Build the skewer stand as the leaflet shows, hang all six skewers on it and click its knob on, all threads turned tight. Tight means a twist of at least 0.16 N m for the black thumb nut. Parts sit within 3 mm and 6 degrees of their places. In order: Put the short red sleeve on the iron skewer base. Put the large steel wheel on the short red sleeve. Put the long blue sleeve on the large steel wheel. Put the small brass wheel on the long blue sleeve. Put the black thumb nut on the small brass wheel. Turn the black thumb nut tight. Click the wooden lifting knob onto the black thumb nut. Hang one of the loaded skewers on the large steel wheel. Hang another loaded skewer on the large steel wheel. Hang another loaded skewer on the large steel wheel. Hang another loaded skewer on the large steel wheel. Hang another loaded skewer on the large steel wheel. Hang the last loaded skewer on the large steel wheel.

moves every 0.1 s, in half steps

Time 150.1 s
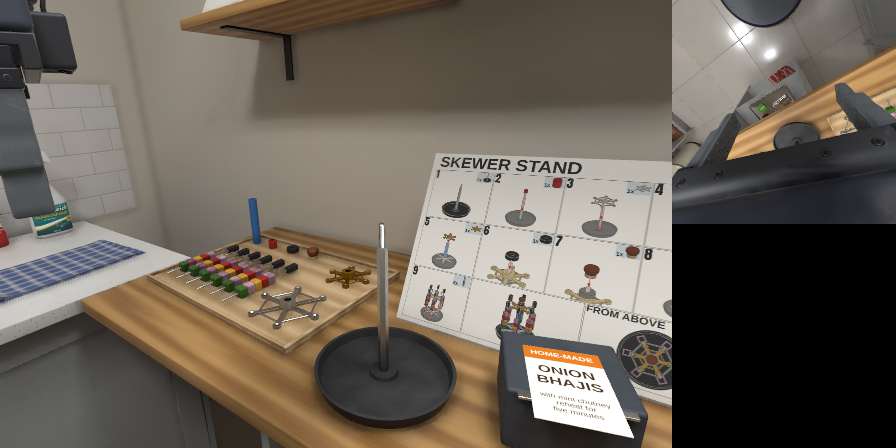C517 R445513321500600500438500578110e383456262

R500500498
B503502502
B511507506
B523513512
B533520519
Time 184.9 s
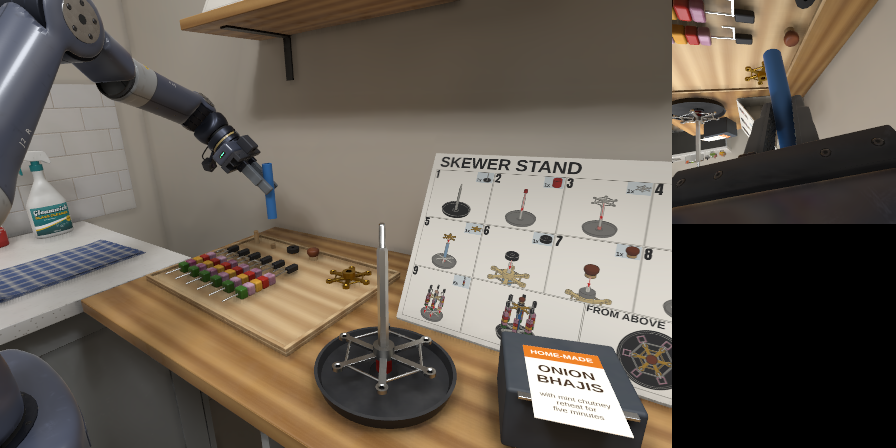C517 R464543457566574486520500598020e410469388

R549466404500520500500
R547468403500522500500
R547470403500522500500
R547470403500520500500
R547470403500520500500
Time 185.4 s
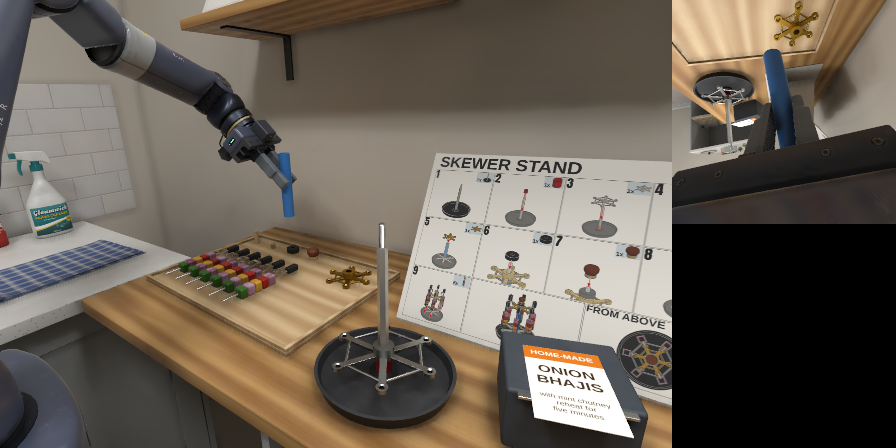C517 R478534431562574475538500592020e415458373

R547470403500520500500
R547470403500520500500
R545470405498520500500
R544470407498522500500
R546472407500522500500
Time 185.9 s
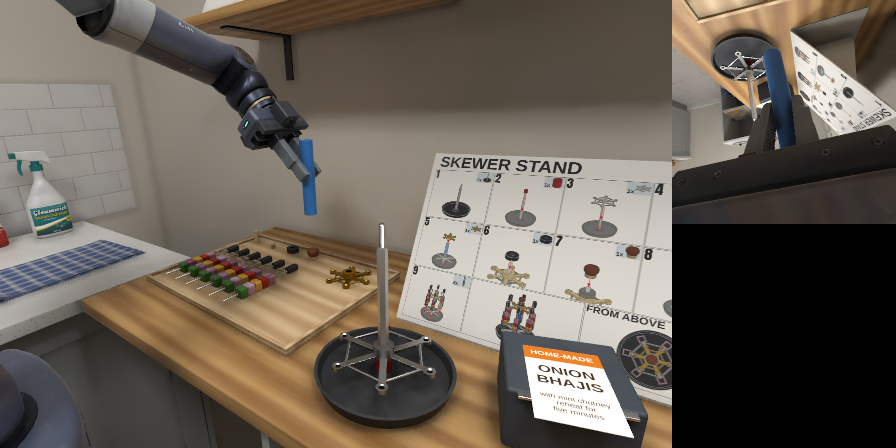C517 R490527408556574464554500584020e418451360

R547472405500520500500
R547472403500520498500
R545474405500520498500
R545474405498520500500
R545474405498520500500
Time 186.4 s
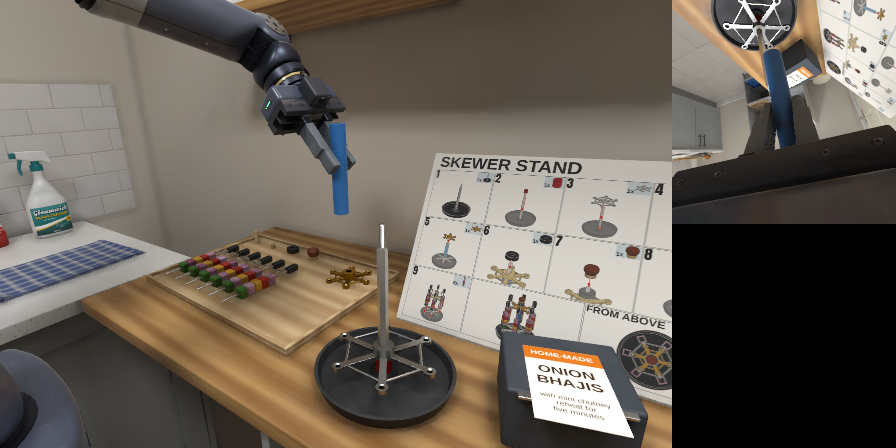C517 R504520380547574453570500571020e421448349

R544476407500520500500
R542480413500518500500
R536484426498516500500
R525488447498512498500
R515494466500508498500
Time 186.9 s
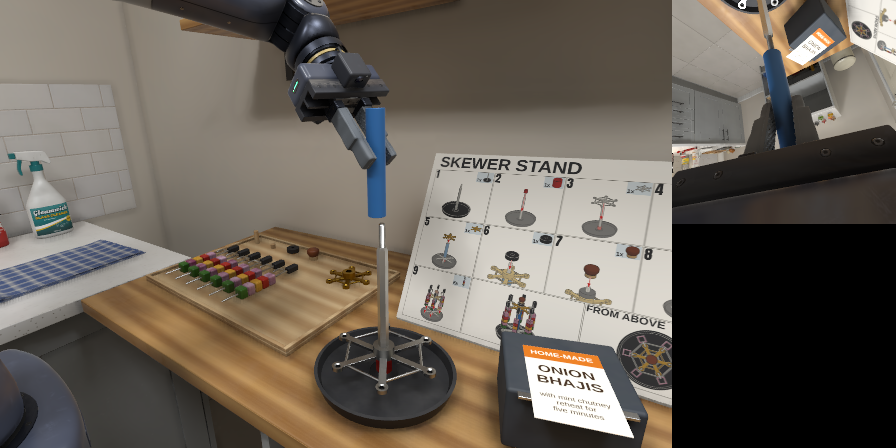C517 R514516360540574446580500560020e424448343

R506496483
hold
hold
hold
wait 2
R498502502
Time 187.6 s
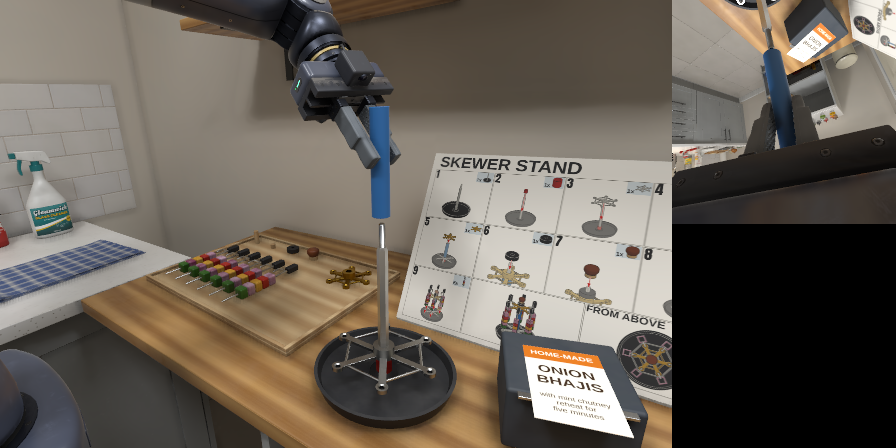C517 R514515359540574446581500559020e424448343

hold
hold
hold
R500502498
R501504496500500502500
R503512496
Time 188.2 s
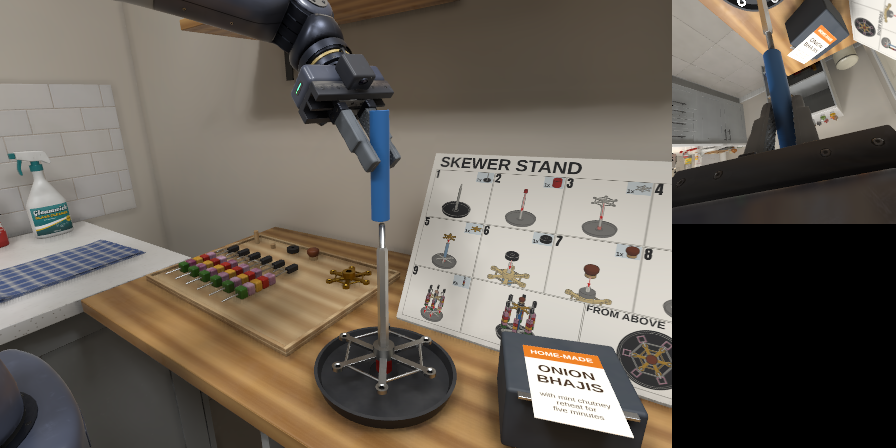C517 R515517359539574446581500559020e425448343

R502522498
R500532498
R500534498
R500532498
R498530500
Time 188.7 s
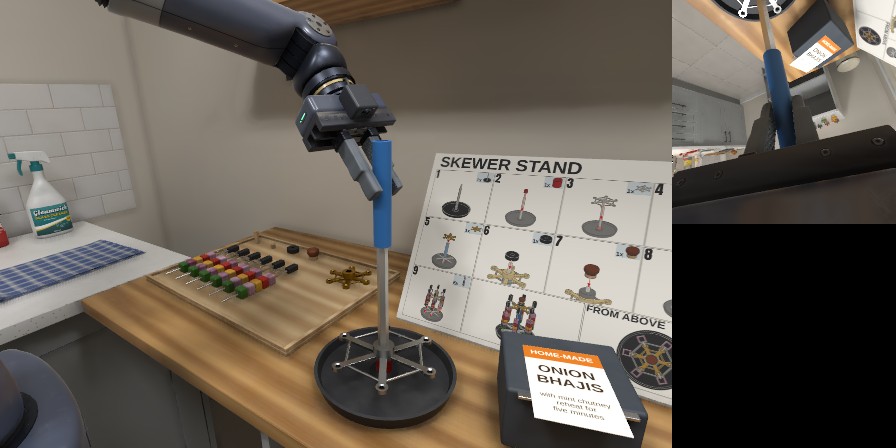C517 R515525359539574446581500559020e427449345

R498532500
R500538500
R500552498
R500562498
R500568500
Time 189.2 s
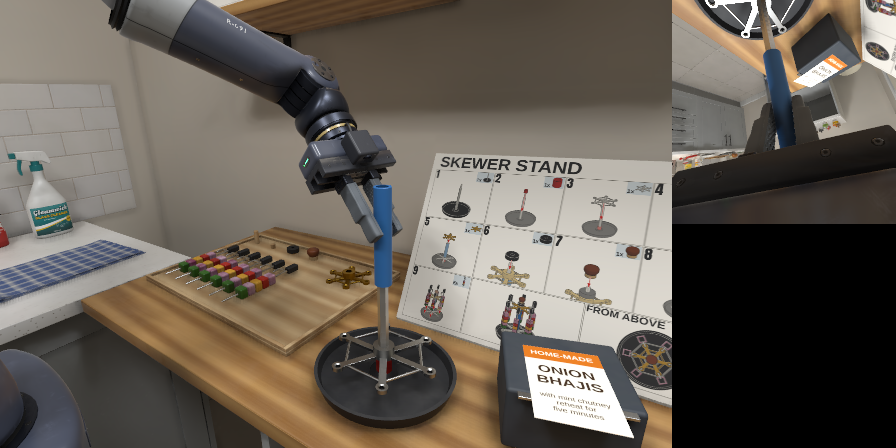C517 R515539359539574446581501559020e431451348

R500570500
R500570500
R500566500
R500554500
R500540498
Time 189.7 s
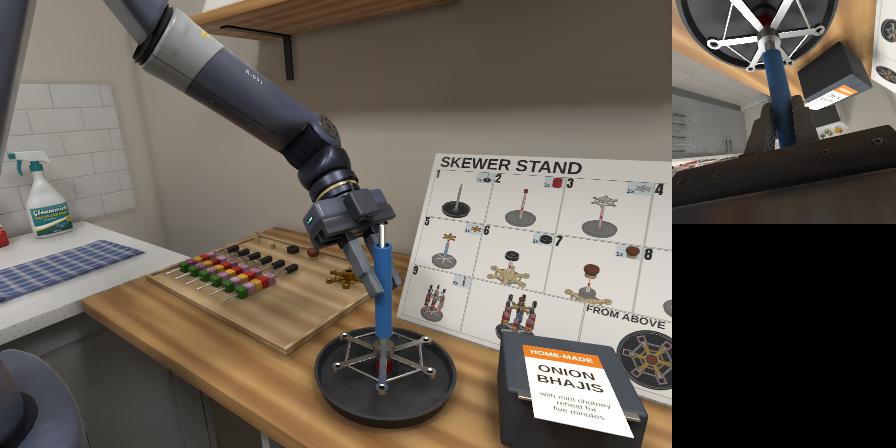C517 R515556359539574446581500559020e439457353

R500524498
R500512500
R500504500
hold
hold
R500498498500500500514
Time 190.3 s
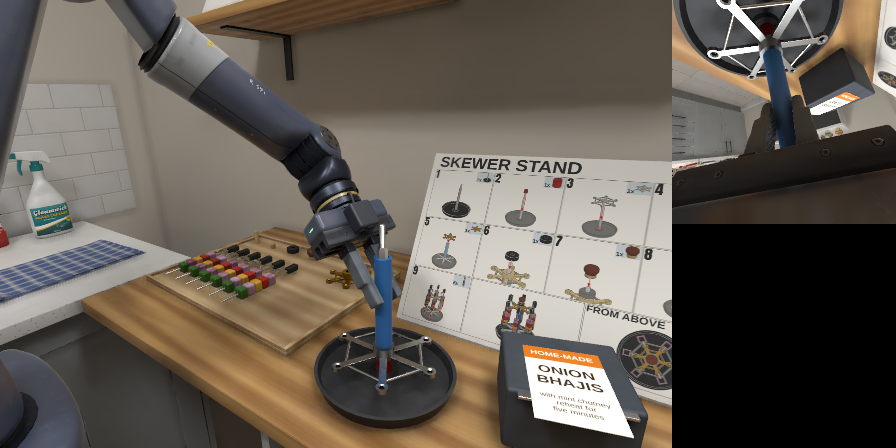C517 R515559359539574446581500559020e440458354

hold
hold
hold
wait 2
R498496502
R493490507
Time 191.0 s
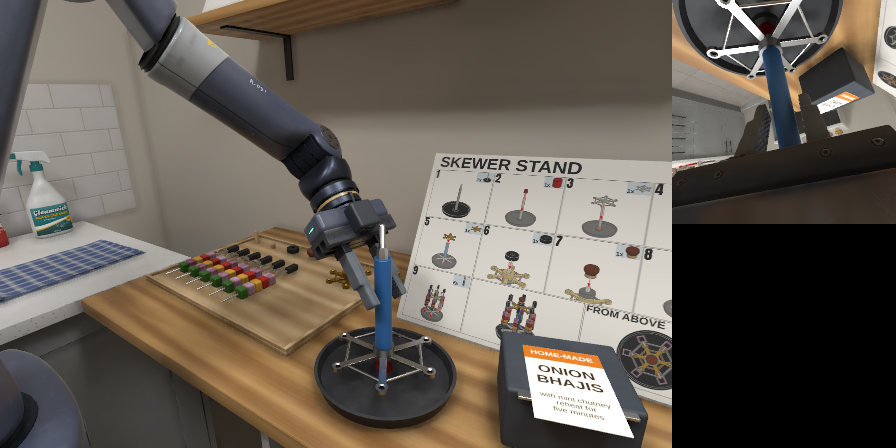C517 R515559359539574446581500559034e440458354

R487478519
R484468530502498502500
R482470548505496505500
R481480568513496510500
R485500587518494514500
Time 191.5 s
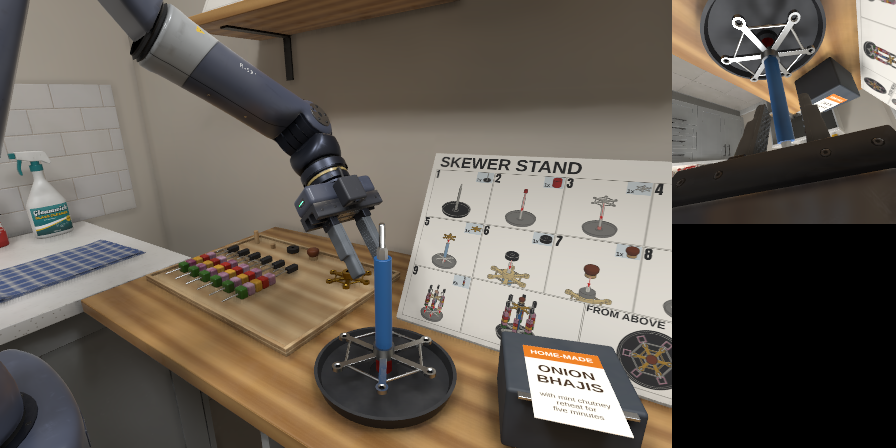C517 R510553371537578450579501561034e436456355

R489520599522490517500
R490534608524488519511
R490542610525490521500
R492544608525490523500
R492546608525488523500
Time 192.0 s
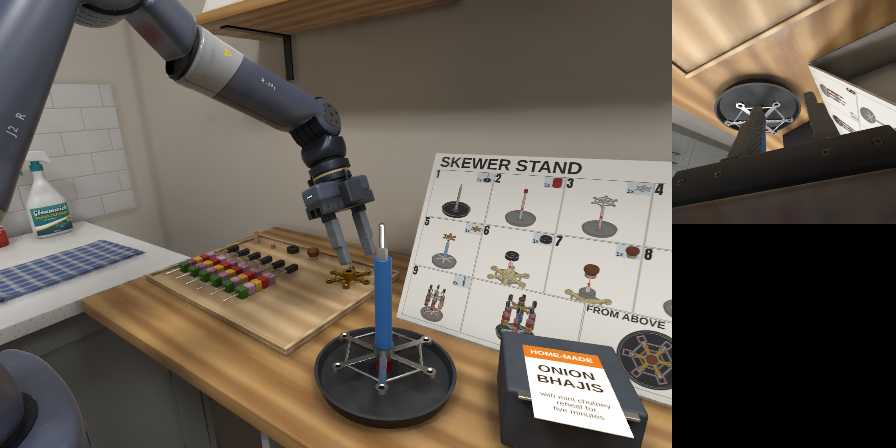C517 R507561400525593472573501568045e440463365

R490548608527488524500
R490548608525490523500
R491548602523490521500
R491548588521490521500
R491540567518492516500
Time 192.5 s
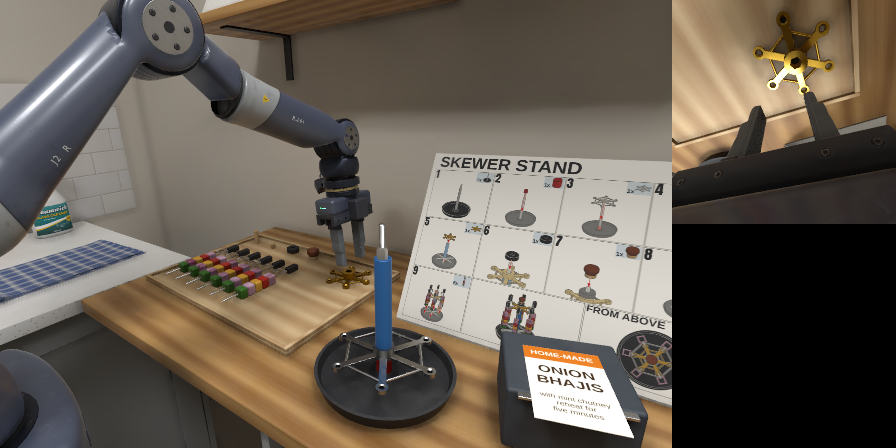C517 R504575428506600493566501575045e448477376

R494528546513494512500
R497516524507498507500
R499506508
R500500500502500500500
hold
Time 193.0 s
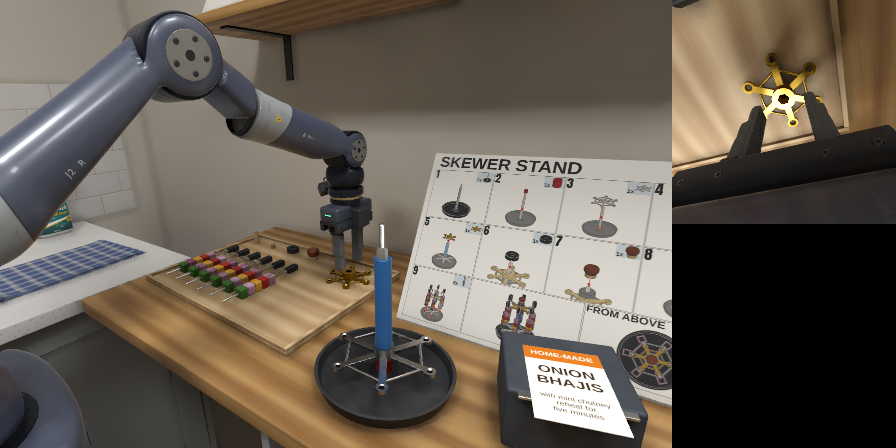C517 R504579435500600499564501577045e451483379

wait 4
R501498496
hold
hold
hold
R498506500
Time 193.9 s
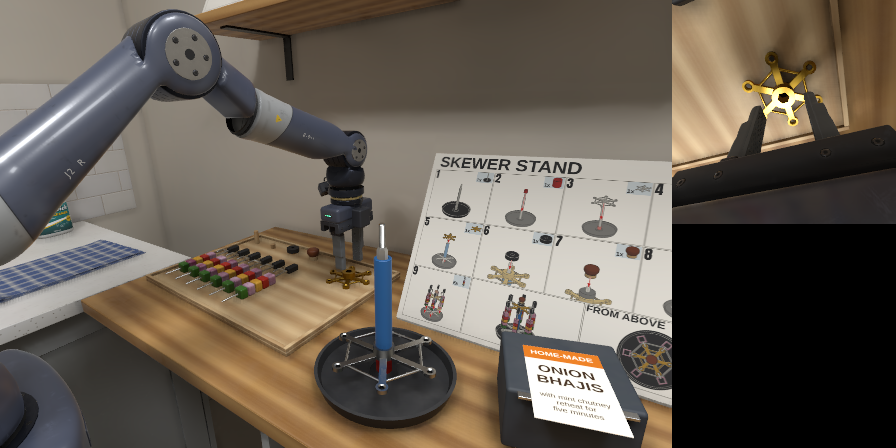C517 R504579434500600500564500577045e451483379

R496514501
R496522501
R496526499
R498522498
R498514498
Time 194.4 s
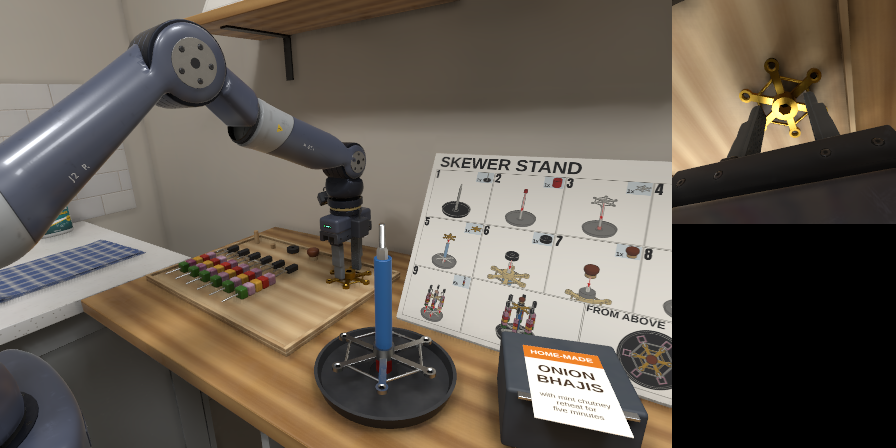C517 R503585435500600500564500577045e452485380

R500506500
hold
hold
R498498498500500500473
hold
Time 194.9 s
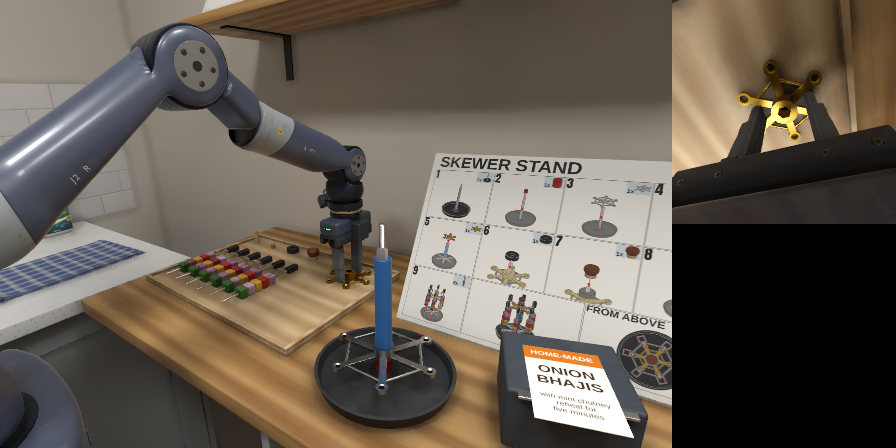C517 R503586435500600500564500577045e452486380

hold
hold
hold
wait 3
R500492498
R501482496
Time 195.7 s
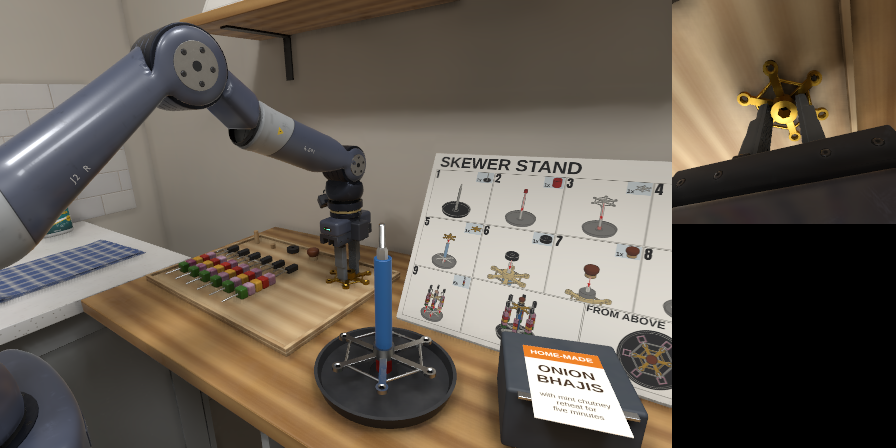C517 R503585435500600499564500577028e452485380

R501462492
R500446484
R502430466
R506422450500498500500
R509418435
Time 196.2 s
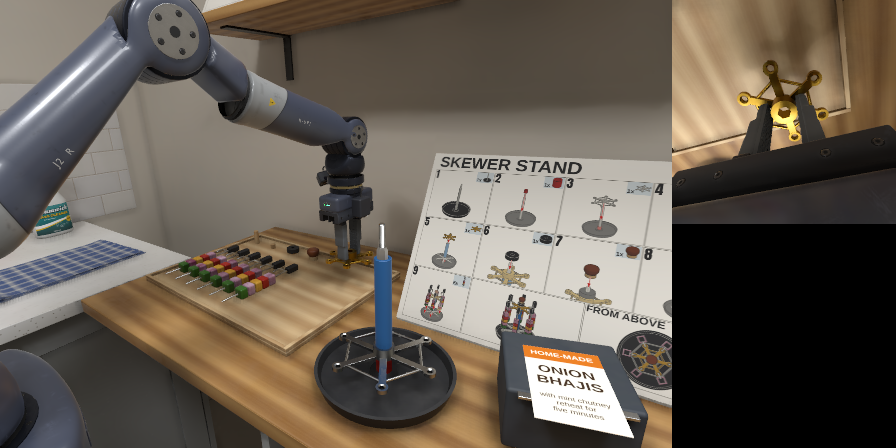C517 R504570428500600500564500577028e449476374

R508420424
R509424418
R509428416
R509430414
R509430412
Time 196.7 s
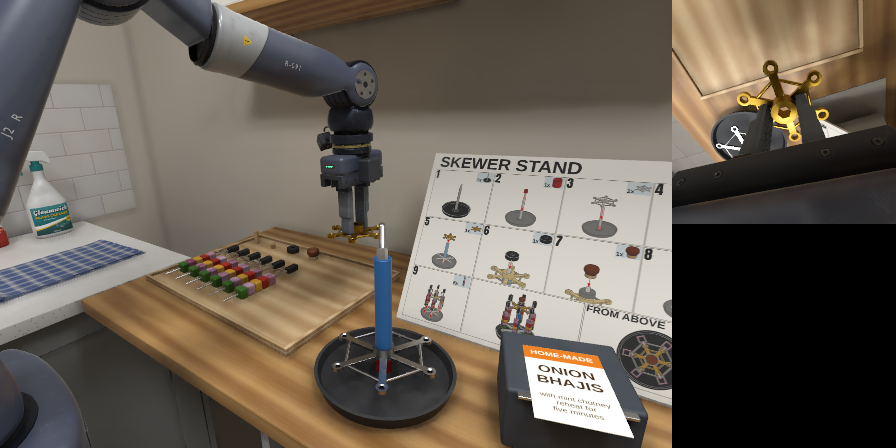C517 R507550407500600500563500577028e443461358

R510430411500498500500
R510434411
R510438409
R512440409
R510450405
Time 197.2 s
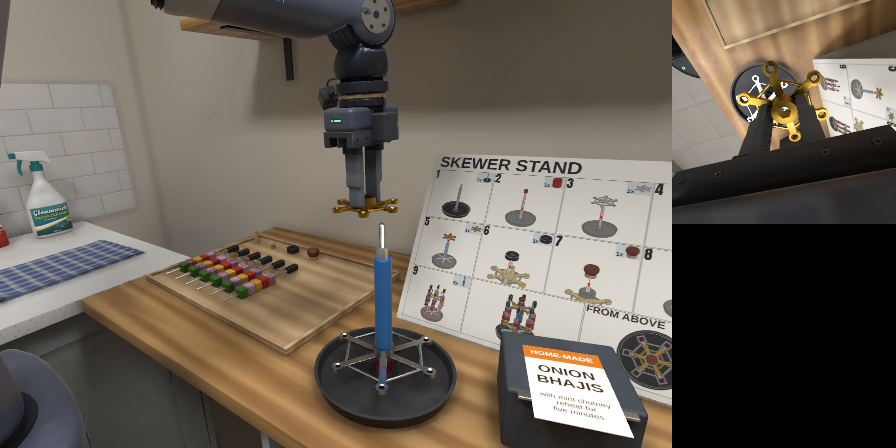C517 R510534385500600501562499578028e437453344

R510462405
R509482414498498502500
R507502428
R504514452
R501516474
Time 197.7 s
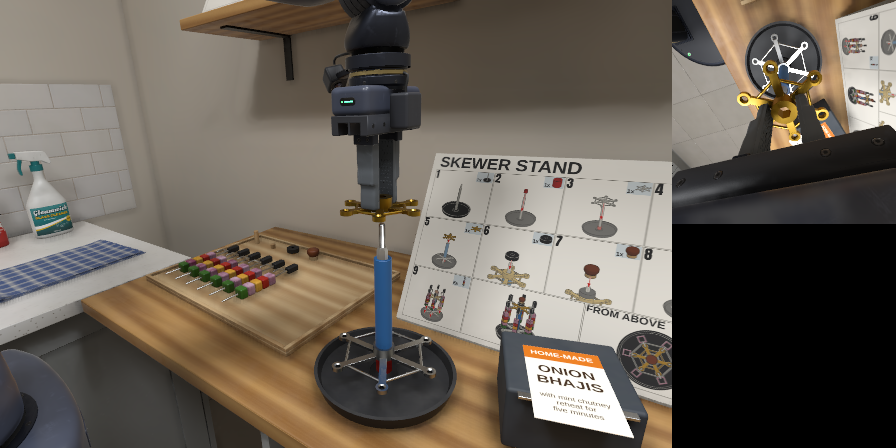C517 R513529361500600500562500579028e435450336

R499510490
hold
hold
hold
R500498498
hold
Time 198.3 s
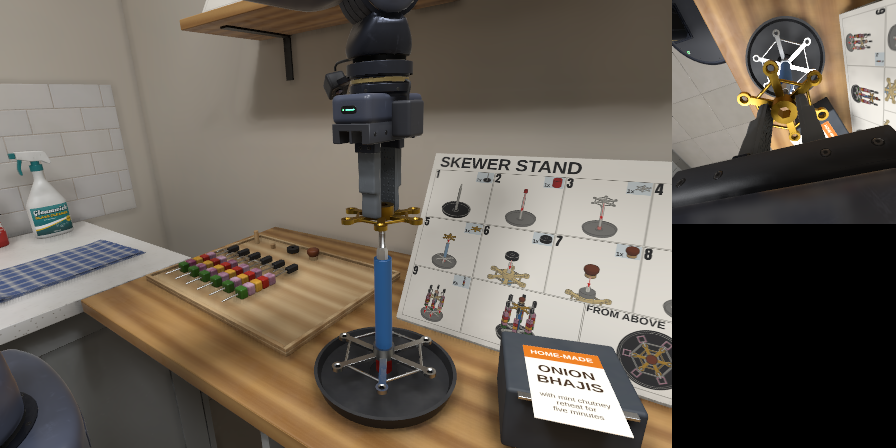C517 R514530360500600500562501579028e435450335

R500502500
R500506502500500498500
R500512502
R498518502
R500528500
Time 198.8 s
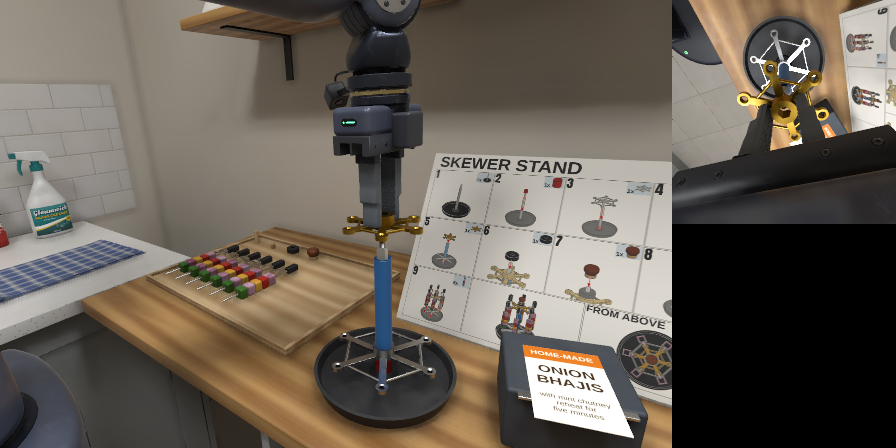C517 R514534361501600500562500579028e435451336

R500532500
R500530498
R498526500
R498520500
R498514500
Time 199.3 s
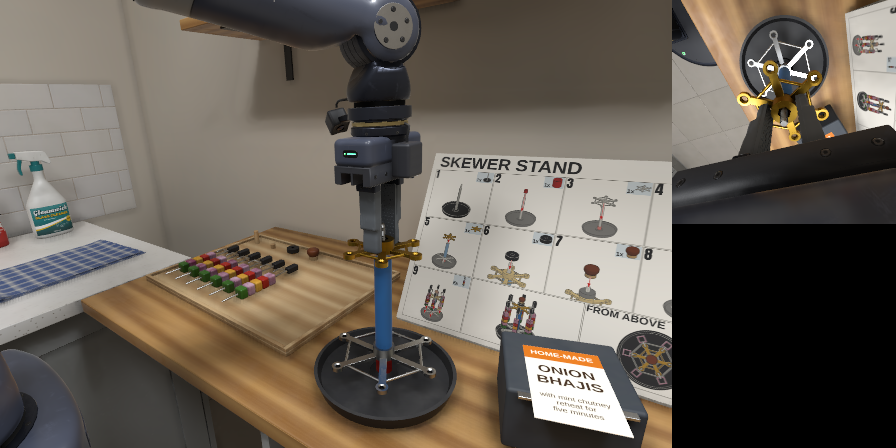C517 R514542361500600500562500579028e438452336

R500512498
R500506498
R500502500
hold
hold
hold
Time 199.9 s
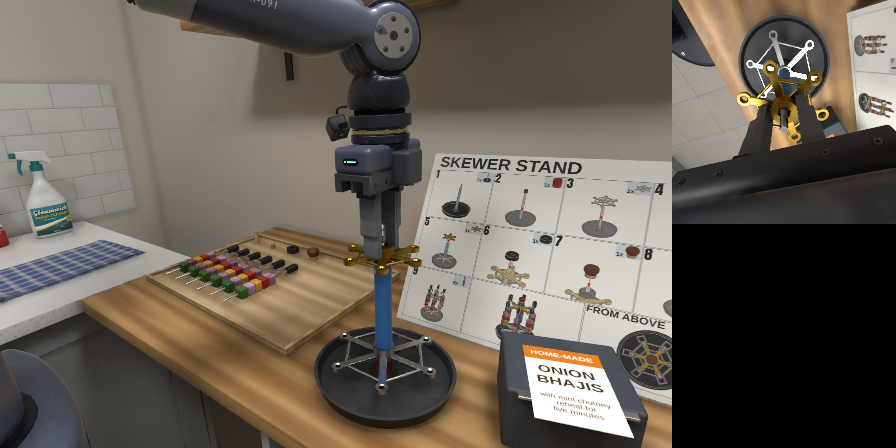C517 R514543361500600500562500579028e438452337

R500498498502500498514
hold
R500500500500500500500
hold
R498494500
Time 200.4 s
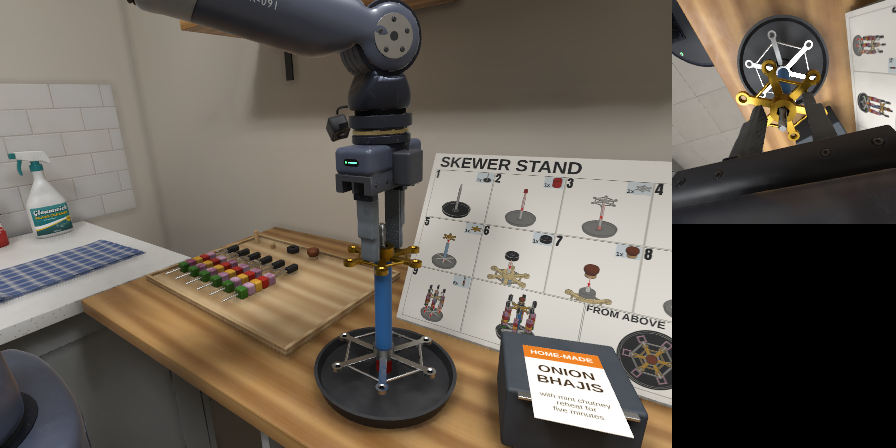C517 R514543361501600500562500579042e438452337

R498484498
R498468502
R495452507500496500500
R491448521500488500500
R482454542500478500500
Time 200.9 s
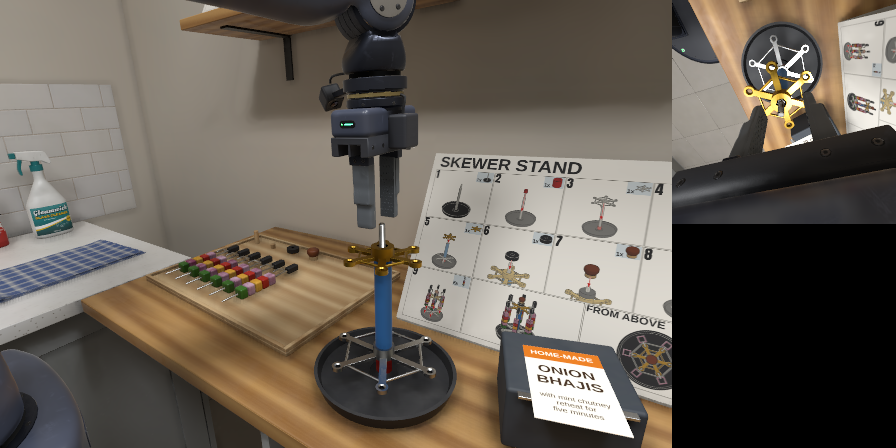C517 R513533364501600500557499582042e435451336

R475474565500470500500
R467496584500462500500
R463516596500458502500
R461528598500456502500
R463534598500456500500
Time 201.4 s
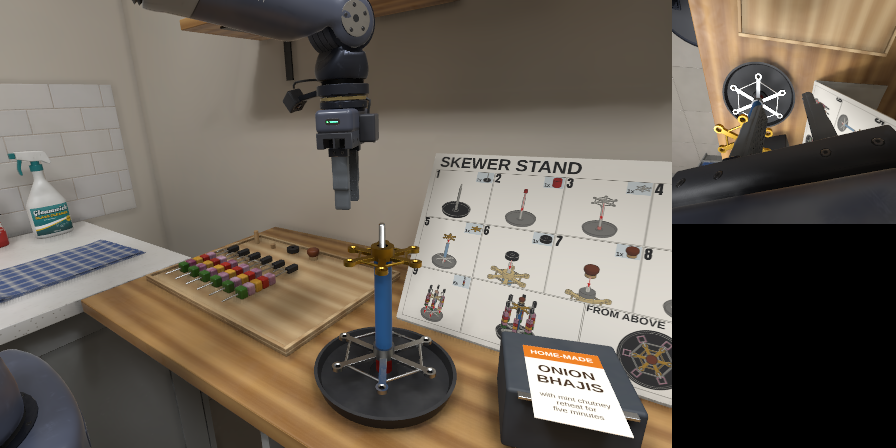C517 R503535389500600500522500598042e433451344

R463536596502456500500
R463540596502456500500
R463542596502456500500
R463542594500458500503
R463542594500456500500
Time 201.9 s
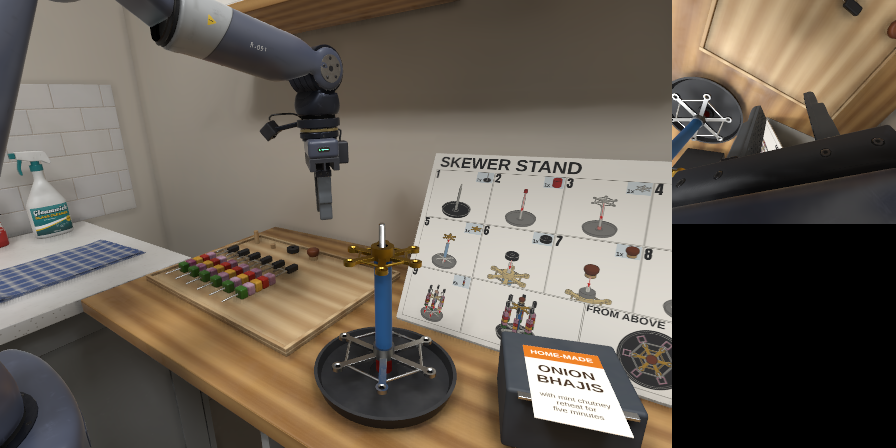C517 R494545413500600500485500599045e435457358

R461544594502456500500
R463544594502456500500
R466544592502456500500
R464546592500456500500
R464548592500456500500
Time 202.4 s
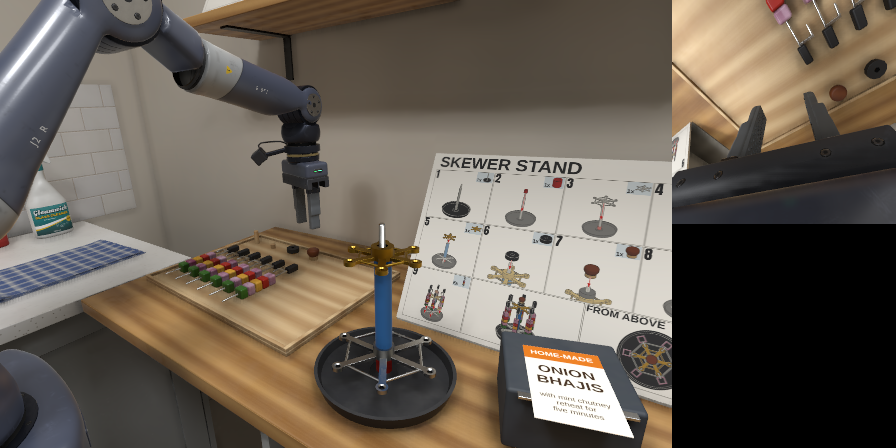C517 R482559441500600499442501581045e436468375

R464548592502458500500
R466548592502456500500
R466550592502456500500
R466550586500458500500
R470548577500462500500
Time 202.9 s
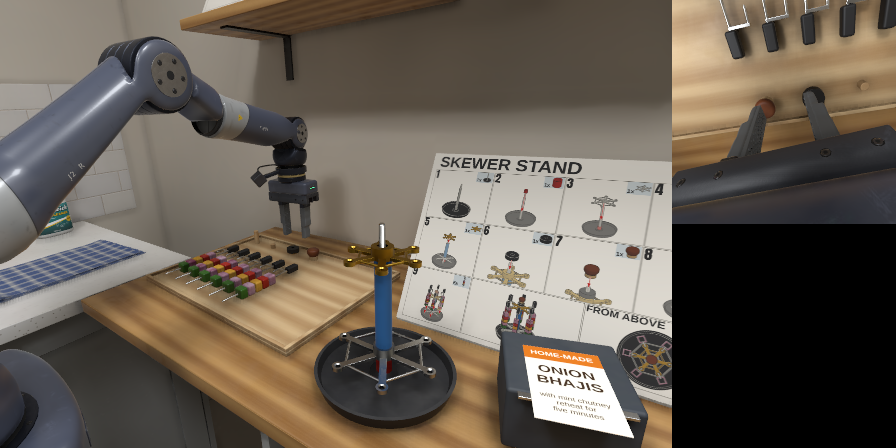C517 R473574466500600499414501551045e436486393

R476538559502470500500
R483528540502480500500
R491514521502488500500
R497504506
hold
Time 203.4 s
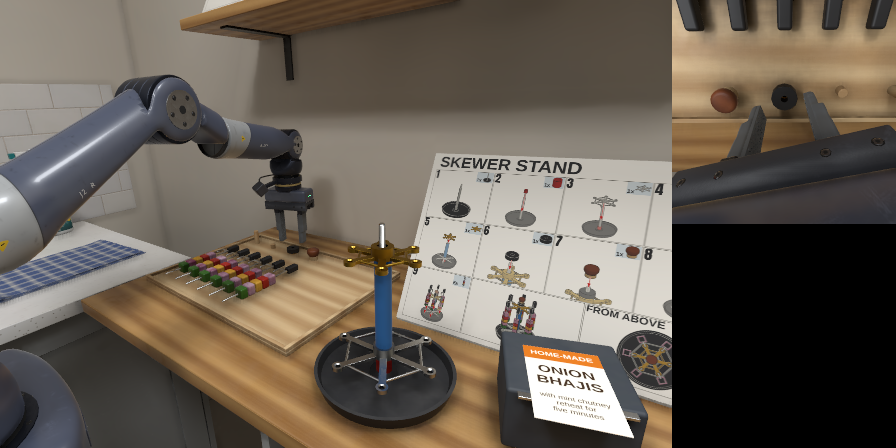C517 R469579474500600500408500539045e435497400

hold
hold
R500504498
R498510498
R499516496
R499520496
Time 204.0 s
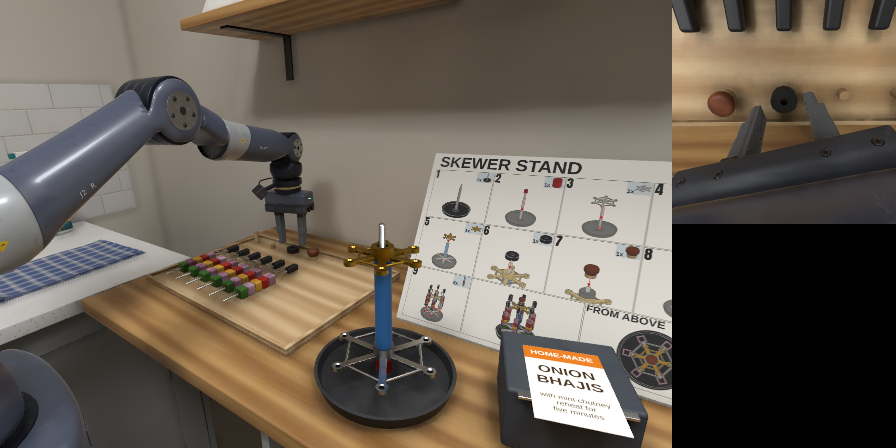C517 R469581474500600500408500539045e435498400

R501522496
R500520498
R500514498
R500508498
hold
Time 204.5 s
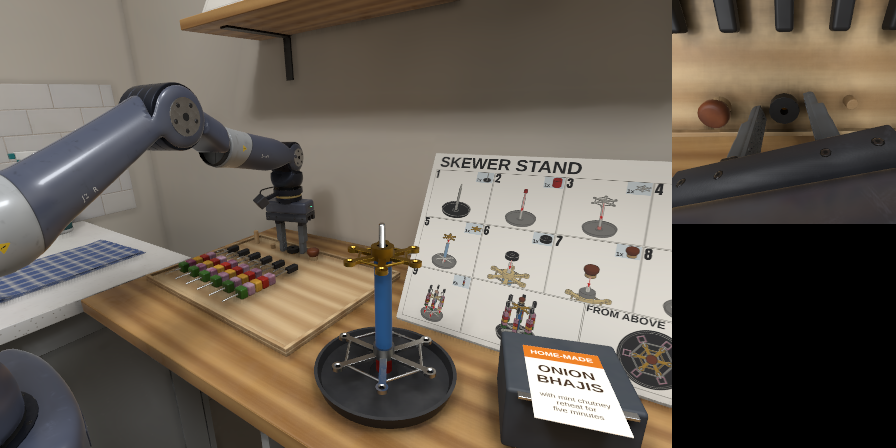C517 R469586474500600500408500539045e435500401

R500500498
R500498498500500500476
hold
R499498496
hold
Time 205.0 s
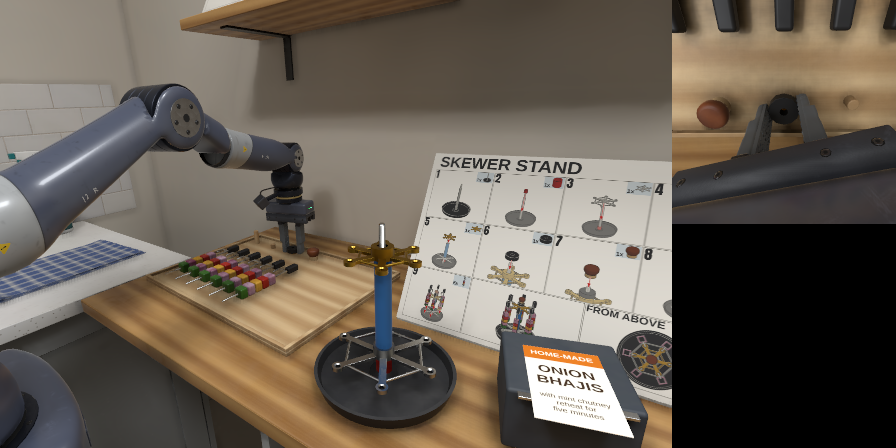C517 R469587474500600500408500539031e435500401

hold
R500498498
hold
R500498498500500500490
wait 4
R500492498
R501482496
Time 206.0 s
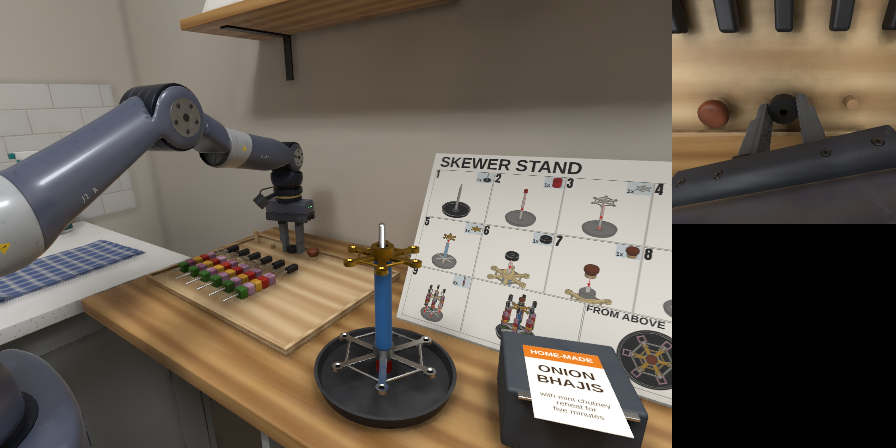C517 R469586474500600500408500539029e435500401

R504464488500496500500
R509448477500492500500
R516436458500486500500
R522432436500480500500
R531432419500476500500
